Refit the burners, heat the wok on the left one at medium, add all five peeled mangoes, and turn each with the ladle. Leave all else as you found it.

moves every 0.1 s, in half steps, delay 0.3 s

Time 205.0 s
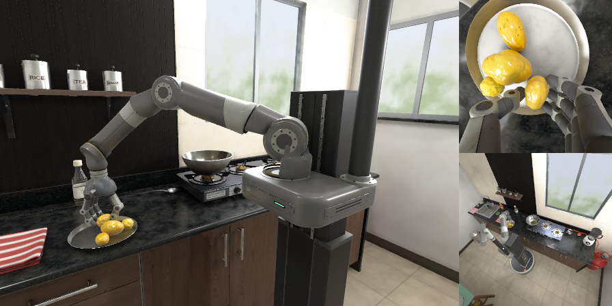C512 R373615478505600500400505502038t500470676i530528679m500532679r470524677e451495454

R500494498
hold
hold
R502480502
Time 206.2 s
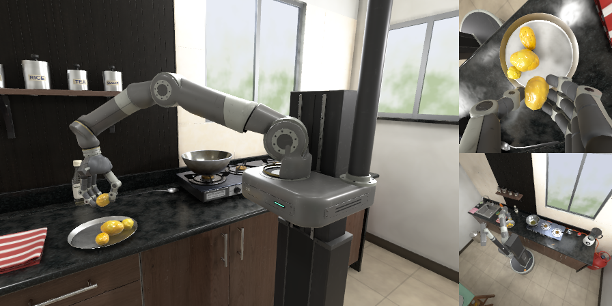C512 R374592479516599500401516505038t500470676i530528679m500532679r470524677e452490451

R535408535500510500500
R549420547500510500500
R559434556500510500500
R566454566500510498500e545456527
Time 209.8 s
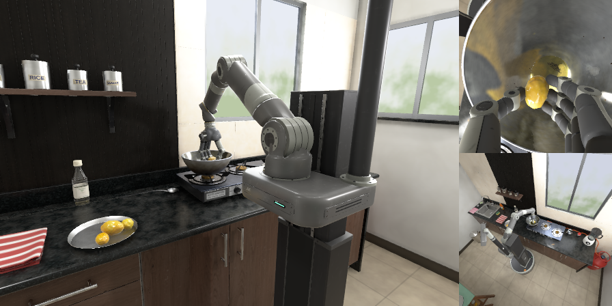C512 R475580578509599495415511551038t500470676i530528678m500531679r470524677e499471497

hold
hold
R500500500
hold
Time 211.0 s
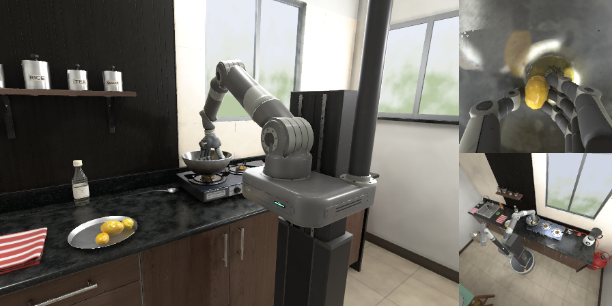C512 R475588578509599495415510551038t500470676i530528678m500531679r470524677e498474499

Rt500504499i500498499m500494499r500502500
Rt500499500i500503500m500499499r500506501
Rt500494500i500506500m500502499r500509501
Rt500494500i500506500m500503499r500508501
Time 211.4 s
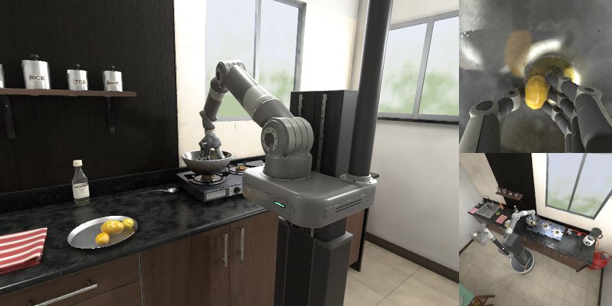C512 R475588578509599495415510551038t500470676i530528678m500531679r470524677e498474499

Rt500494499
Rt500497500r500503500
Rt500499500
hold
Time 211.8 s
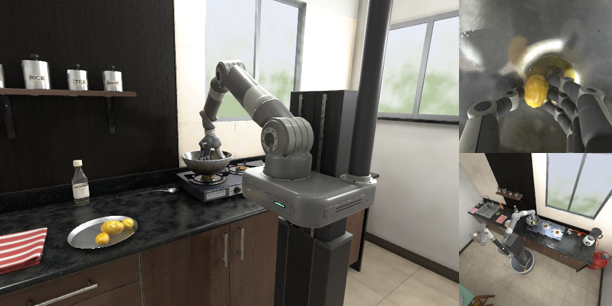C512 R475588578509599495415510551044t500466676i530533679m500533678r470532678e498474499

hold
R500498498t500498500i500502500m500502500r500502500
R500482498
R500458498
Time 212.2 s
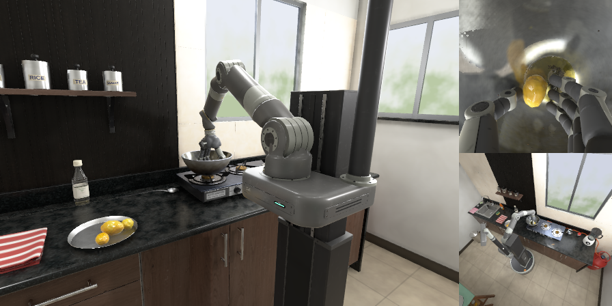C512 R475588578509599495415510551049t500463676i530535679m500535678r470534678e498474499

R500434498
R498420498t500498500i500502500m500502500r500502500
R494410494t500490500i500511500m500510500r500511500
R486408484498502500500t500486500i500514500m500514500r500514500
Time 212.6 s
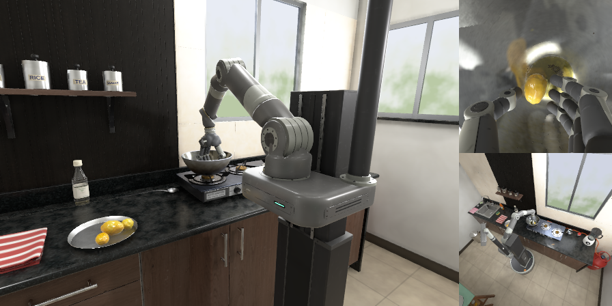C512 R475584578509599495415510551051t500462676i530536679m500536678r470536678e498472497

R471424463500506502500
R456450443500510502500
R438472422500512500500
R424486408500512500500
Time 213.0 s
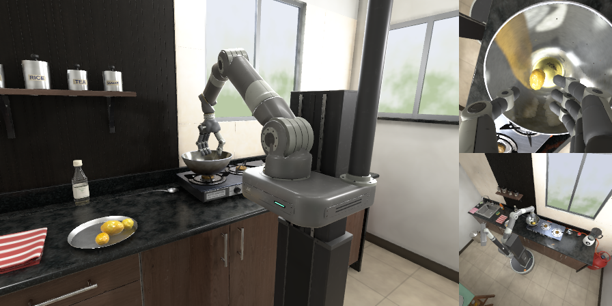C512 R473564576509600495415510552067t500454676i530545679m500544678r470545678e500464492

R421494402500508500500r500501500
R423496404500508500500
R423498406500508502500
R424498410500508502500
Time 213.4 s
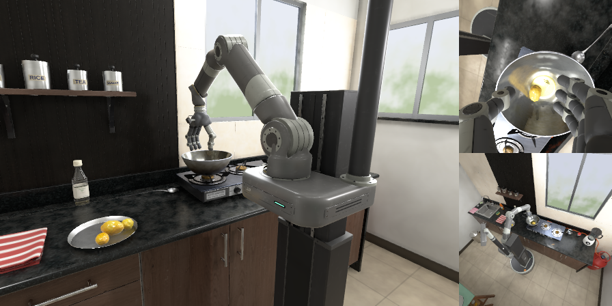C512 R460557560507600496420508559079t500448676i530550679m500550678r470550678e497455480

R425500406500510502500
R423500404500510502500
R421498400500510502500
R419498400500510502500
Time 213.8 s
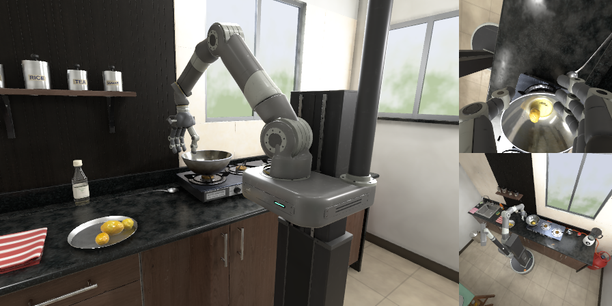C512 R443556539506600496423507564080t500447676i530550679m500551678r470551678e493450468

R419498402500510502500e481498463
R421500402502510502500e479502465
R421500402502510502500
R419500400500510502500
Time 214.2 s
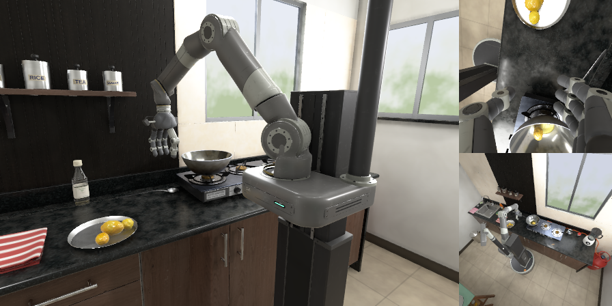C512 R425556517504600496429505570080t500447676i530550679m500551678r470551678e488448457

R421508402500512502500
R423522404500512502500
R426542410502512502500
R432562418502512504500
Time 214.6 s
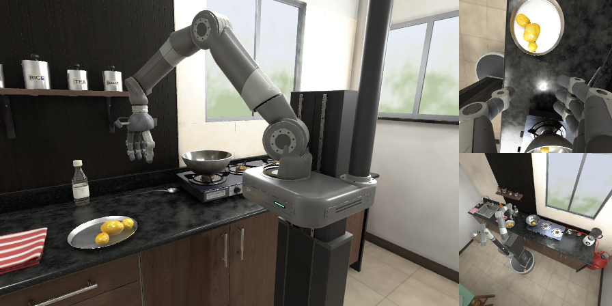C512 R407556495503600497435504576080t500447676i530550679m500551678r470551678e483449449

R444586430502512504500
R455602447502512504500
R467610461502510504500
R477608473502510504500
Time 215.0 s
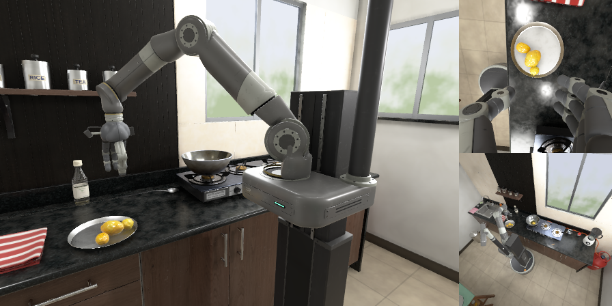C512 R390565474502600498443503582080t500447676i530550679m500551678r470551678e472456441

R486586484500508504500
R492560490500504502500
R496532496500502502500
hold
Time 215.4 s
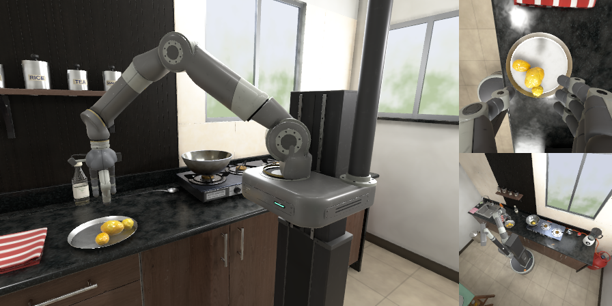C512 R382589465501600500450501587080t500447676i530550679m500551678r470551678e461468437

hold
hold
hold
Rt500503500i500498500m500497500r500498500
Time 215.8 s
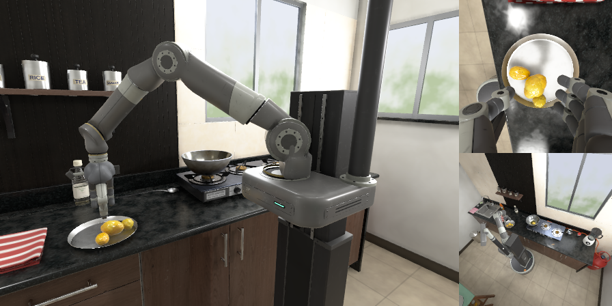C512 R381597463500600500452500588080t500447676i530550679m500551678r470551678e458472437

Rt500511500i500489500m500489500r500489500
Rt500512500i500488500m500488500r500488500
Rt500503500i500499500m500499500r500499500
Rt500501500i500498500m500499500r500498500
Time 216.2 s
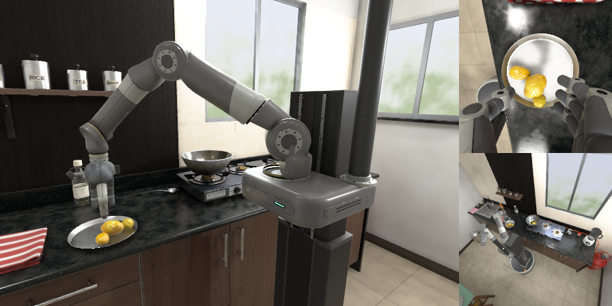C512 R381597463500600499452500588079t500448676i530550679m500550678r470550678e458472437

Rt500502500i500498500m500499500r500498500
Rt500505499i500495499m500495499r500495499
Rt500501500i500499500m500499500r500499500
Rt500503500i500498500m500498500r500498500
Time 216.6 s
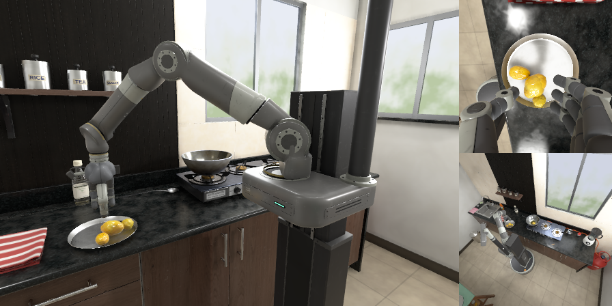C512 R381597463500600499452500588064t500455676i530543679m500543678r470543678e458472437

Rt500501500i500499500
Rt500502500m500499500
R502506494502484502500t500501500m500499500
R504512484502462502500
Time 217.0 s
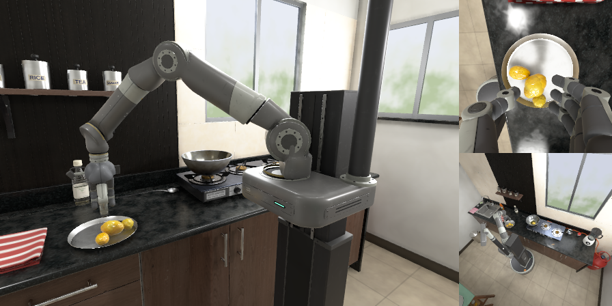C512 R381597463500600499452500588058t500458676i530540678m500540678r470540678e458472437

R505514480502448502500
R505514478502444504500
R505516478502444504500e506494516
R507516478502444502500e506496518
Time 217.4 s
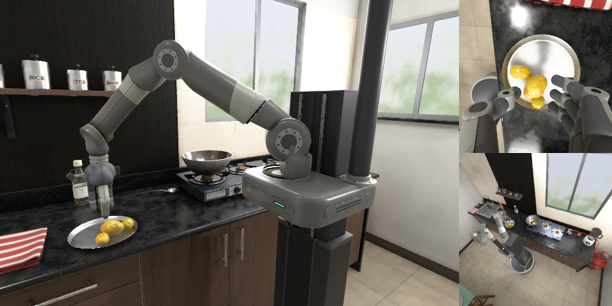C512 R381598462499600500440499580056t500460676i530538678m500539678r470538678e459471437

R505516478502444502500
R507516478502444504500
R507516478502444504500
R507516480502446502500
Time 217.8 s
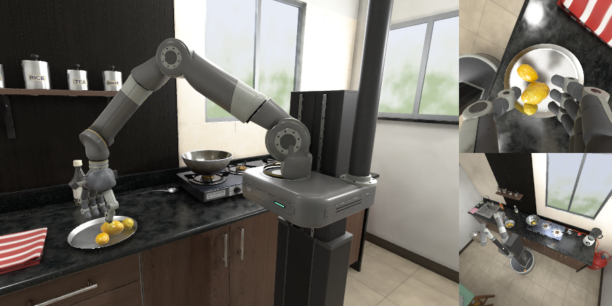C512 R382602457496600501412496547055t500460676i530538678m500539678r470538678e460470440

R502522482502452502500
R502532486502460502500
R502540492500476502500
R502544496
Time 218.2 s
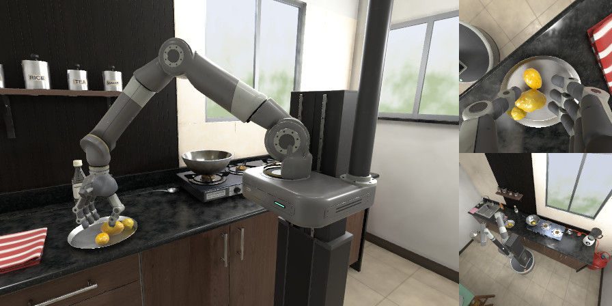C512 R384606452494600500400494504055t500460676i530538678m500539678r470538678e460470443

R500544498
R498538500t500502500i500497500m500498500r500497500
R502524500t500511500i500489500m500489500r500489500
R502508500t500512500i500488500m500488500r500488500
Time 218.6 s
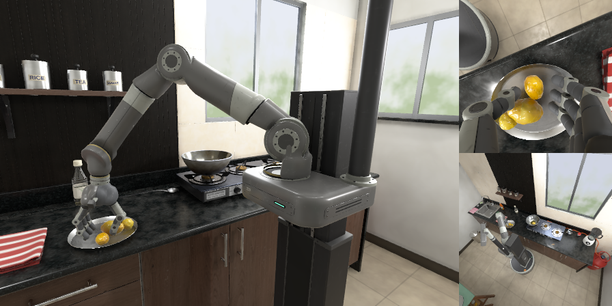C512 R384614450493600499401493485055t500460676i530538678m500539678r470538678e458475445

Rt500512500i500488500m500488500r500488500
Rt500512500i500488500m500488500r500488500
Rt500502499i500499499m500498499r500499499
Rt500507498i500498499m500494498r500497499
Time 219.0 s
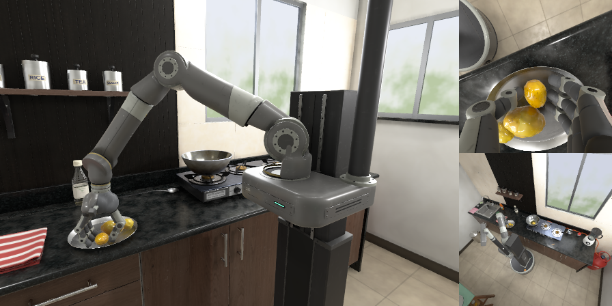C512 R384620450492600499401492485041t500467676i530530678m500531678r470530678e456478445

Rt500509498i500498499m500493498r500497499
Rt500509498
hold
hold
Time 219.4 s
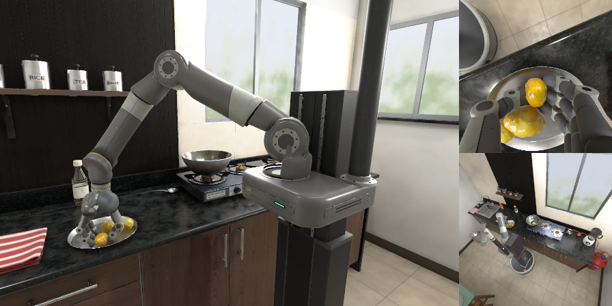C512 R384620450492600499401492485037t500470676i530523678m500530679r470524678e456478445

hold
hold
R498492500502500494500
R498482500502500486500
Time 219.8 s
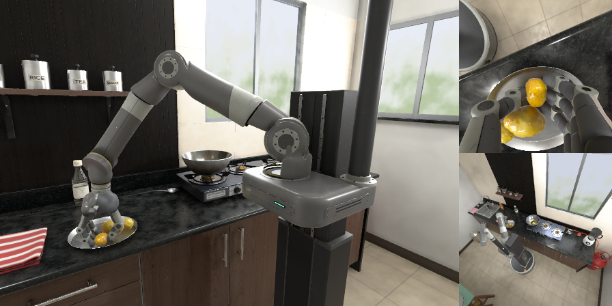C512 R384620450492600499401492485034t500472676i530522678m500529679r470523678e456478445

R496474498502500482500
R498472500502500482500
R498472500502500482500
R498474500502500482500
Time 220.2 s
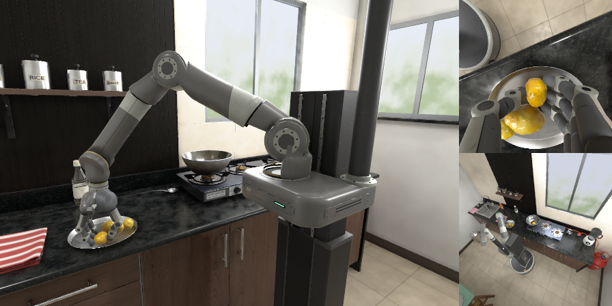C512 R384618450497600500401497485034t500472676i530522678m500529679r470522678e455479444

R498484500502500488500
hold
hold
hold
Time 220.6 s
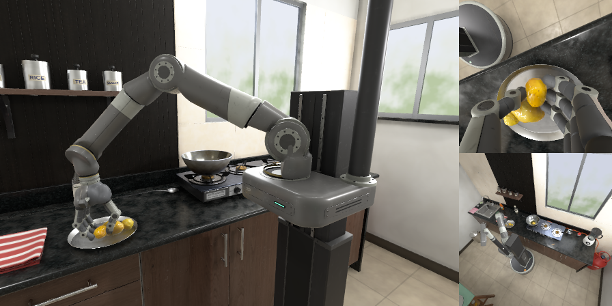C512 R384612450511599502402511485034t500472676i530522678m500529679r470522678e453482441

R500478500
R502456502
R504436504500504500500
R506424508500508498500
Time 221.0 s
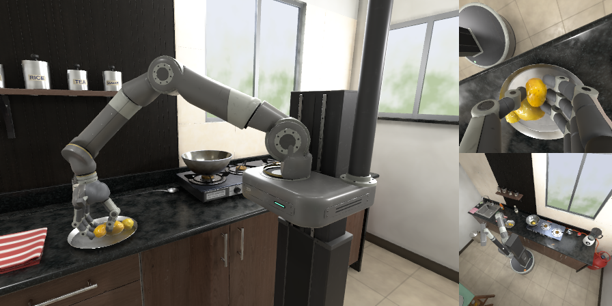C512 R384611450513599502402513485034t500472676i530522678m500529679r470522678e453482440

R506408512500510500500
R512398514500512500500
R514394516500514500500
R513398520500516500500
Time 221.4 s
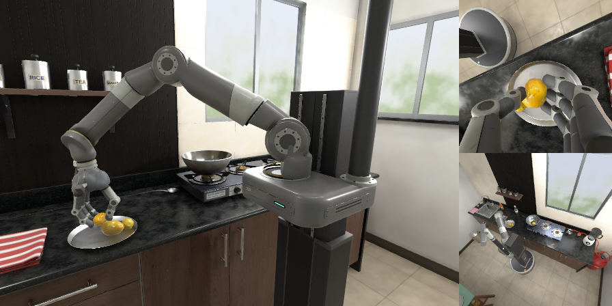C512 R384598451513599502402513488034t500472676i530522678m500529679r470522678e457475440

R519402531500516500500
R527408541500516498500
R539420553500518498500
R546436567500518500500e545462525
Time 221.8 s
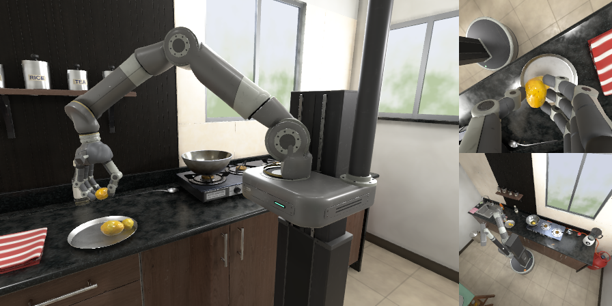C512 R387575455512599501401512499034t500472676i530522678m500529679r470522678e466462440

R554454577500518500500
R558468584500518500500
R558482584500516500500
R560492586500514498500
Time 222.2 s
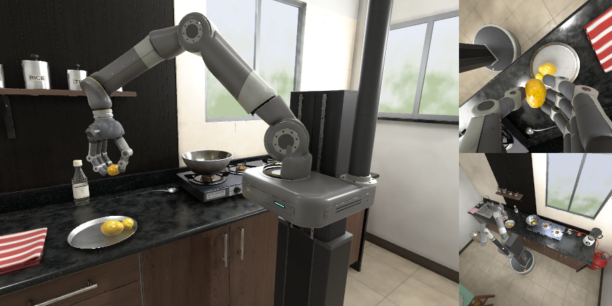C512 R395557466511599500401511512034t500472676i530522678m500529679r470522678e476453443

R562498588500514498500
R562500588500514500500
R562498588502514500500
R560498586502514500500
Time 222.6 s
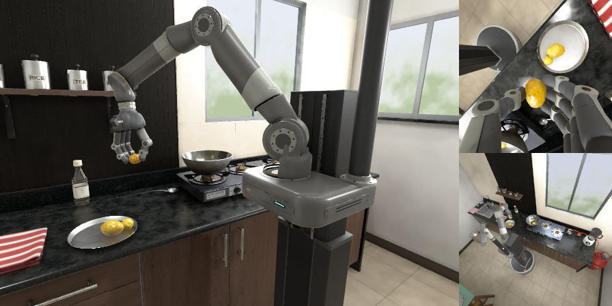C512 R408553485511599498404511524034t500472676i530522678m500529679r470522678e484447448

R560500586500514500500
R562500588500514500500
R562498590502514500500
R560498586502514500500
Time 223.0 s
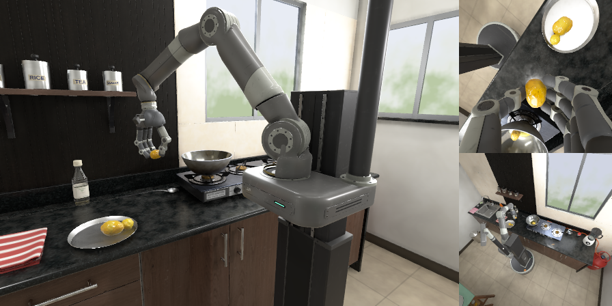C512 R422552505510599497407510535034t500472676i530522678m500529679r470522678e490446454

R558500584500512500500
R556500582500512502500
R558498582502512502500
R558500582502510500500
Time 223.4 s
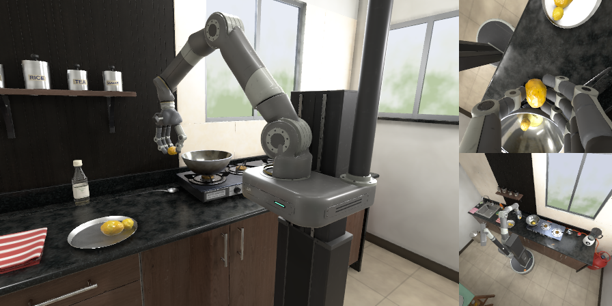C512 R435552524509599497411510545034t500472676i530522678m500529679r470522678e493447461

R558502582502510500500e515518546
R560504586502512500500
R560506584502514502500
R554512575500514502500
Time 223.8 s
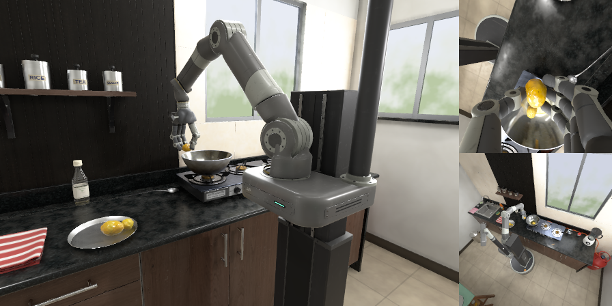C512 R448552543508600496415509552034t500472676i530522678m500529679r470522678e495449469

R540520559500514500500
R529530543502512500500
R519540527502508500500
R516548516502504500500
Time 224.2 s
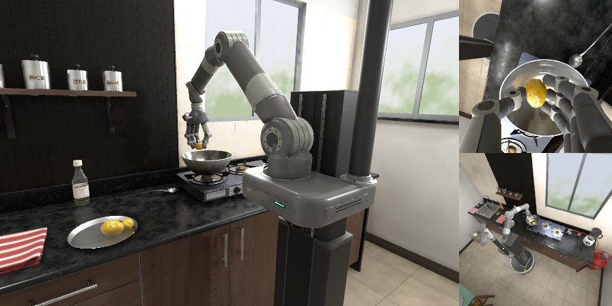C512 R461554561507600495421508561034t500472676i530522678m500529679r470522678e498455480

R508554510
R502556504
R500556500
R500556500
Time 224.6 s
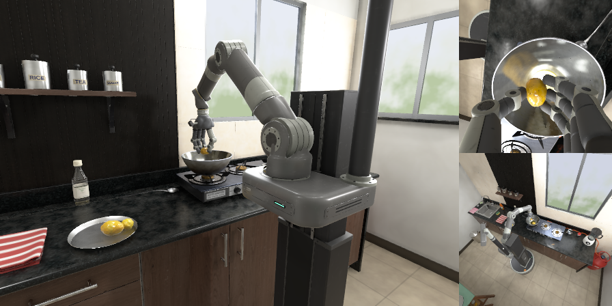C512 R466563568507600495425508566033t500472676i530522678m500529679r470522678e498460486

R502556500
R502556500
R500548500
R500538500
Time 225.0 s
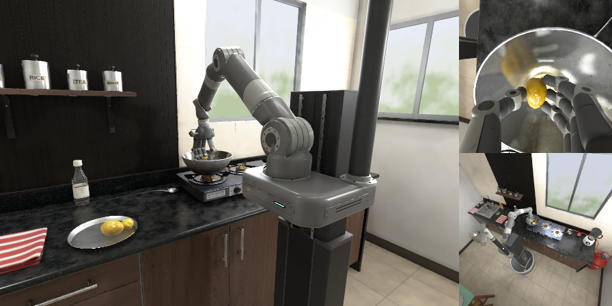C512 R466576569507600495425508566033t500472676i530522678m500529679r470522678e496465489

R500520500
hold
hold
hold
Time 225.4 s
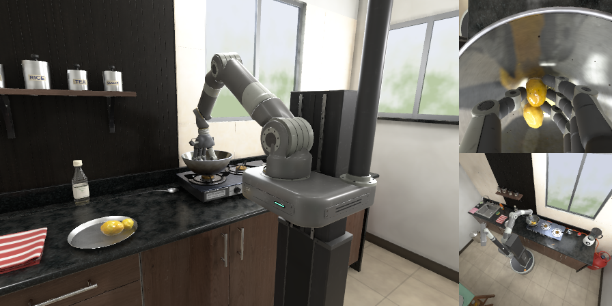C512 R466587569507600495425508566033t500472676i530522678m500529679r470522678e494469492

hold
hold
hold
hold
